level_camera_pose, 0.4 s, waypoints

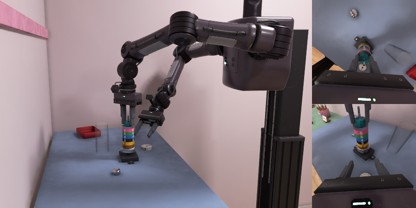R -58 371 1275, -42 57 -70, -86 0 51, 64. L -113 293 1181, 0 100 0, -84 0 54, 31. Base. Camera 452, 0 18 98, 100 -1 0
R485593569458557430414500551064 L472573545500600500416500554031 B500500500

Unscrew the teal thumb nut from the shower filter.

R485593569458558430414500552064 L472573546500600500403500475000
